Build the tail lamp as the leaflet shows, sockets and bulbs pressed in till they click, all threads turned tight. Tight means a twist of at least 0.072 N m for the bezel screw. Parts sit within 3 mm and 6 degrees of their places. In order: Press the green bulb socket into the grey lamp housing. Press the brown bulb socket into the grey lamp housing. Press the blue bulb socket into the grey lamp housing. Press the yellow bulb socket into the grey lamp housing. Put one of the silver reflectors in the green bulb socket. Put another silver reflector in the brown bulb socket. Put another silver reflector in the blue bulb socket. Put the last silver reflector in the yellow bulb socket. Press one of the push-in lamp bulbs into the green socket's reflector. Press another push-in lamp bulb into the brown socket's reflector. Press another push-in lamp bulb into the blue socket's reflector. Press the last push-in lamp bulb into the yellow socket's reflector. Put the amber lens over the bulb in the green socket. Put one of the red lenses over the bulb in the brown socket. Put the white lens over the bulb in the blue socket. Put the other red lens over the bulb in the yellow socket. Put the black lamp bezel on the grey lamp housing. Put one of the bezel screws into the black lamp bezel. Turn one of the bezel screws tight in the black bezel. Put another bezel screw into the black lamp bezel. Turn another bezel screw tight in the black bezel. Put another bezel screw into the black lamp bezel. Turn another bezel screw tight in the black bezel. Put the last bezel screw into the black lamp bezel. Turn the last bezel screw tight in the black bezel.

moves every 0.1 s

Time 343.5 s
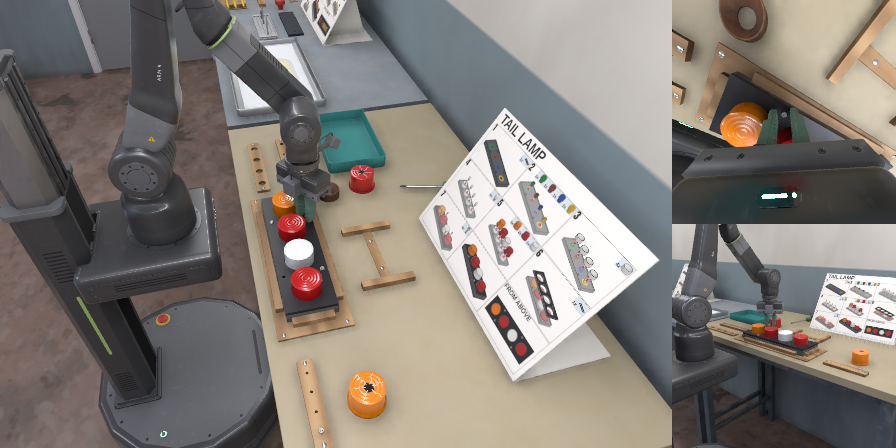C543 R484681447500600500577500437017e434545458

hold
hold
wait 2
R500487500
R500474499
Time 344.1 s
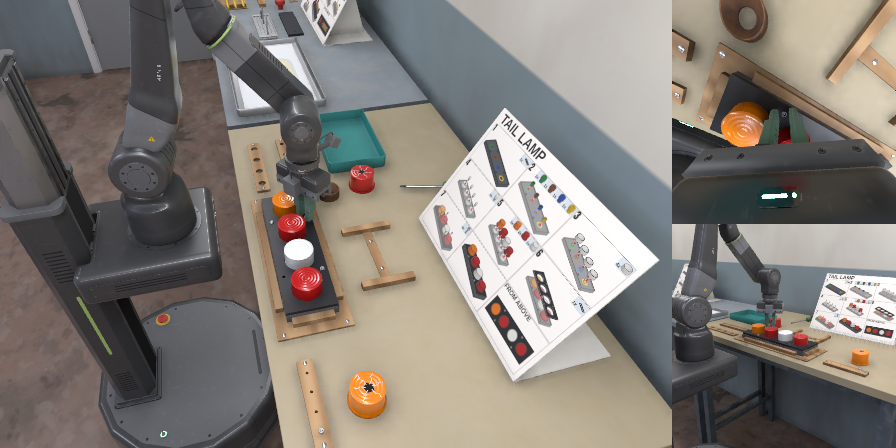C543 R484679447500600499577500437014e432545458

R499466490500496500500
R501467479500492500505
R503478465500488500500
R504491454500485500500
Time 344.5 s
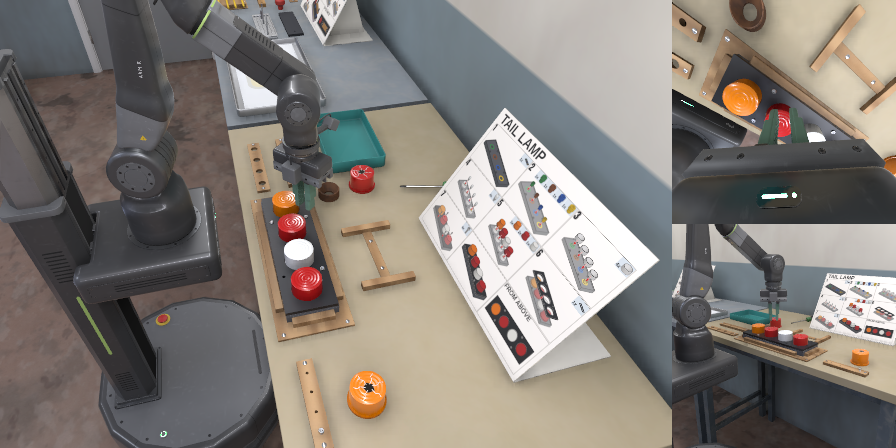C543 R485667438501600500584499446019e422542455

R504498448500483500500
R504500447500482500500
R504501447499482500500
R505501447499483500500
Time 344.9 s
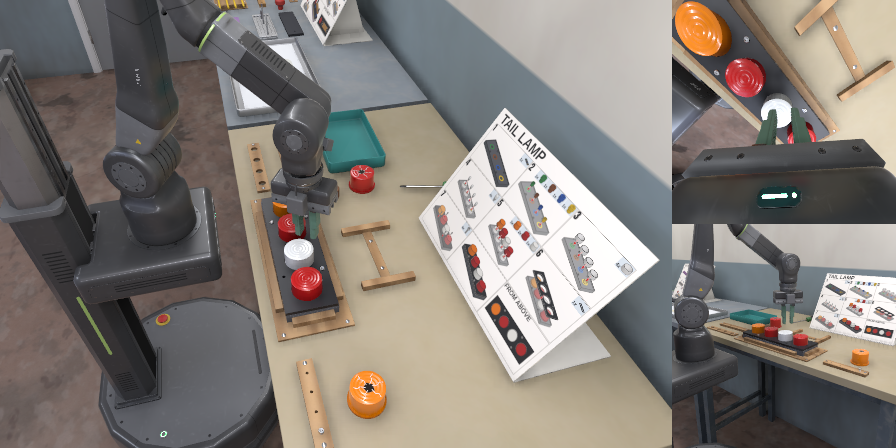C543 R487666416501600500595500469019e428544448

R504500448499483500500
R504500448499482500500
R504500448499482500500
R504501448499483500500
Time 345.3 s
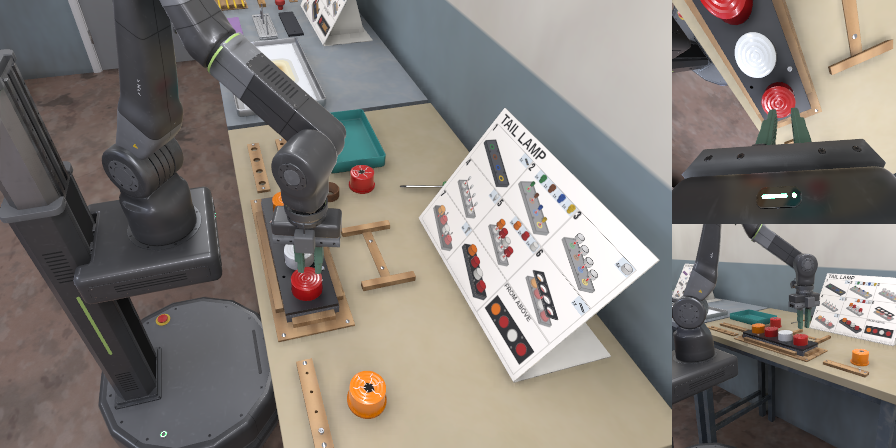C543 R489666393500600500600500495019e435547438

R504500448499483500500
R504500448500482500500
R504500448500482500500
R504500449499483500500
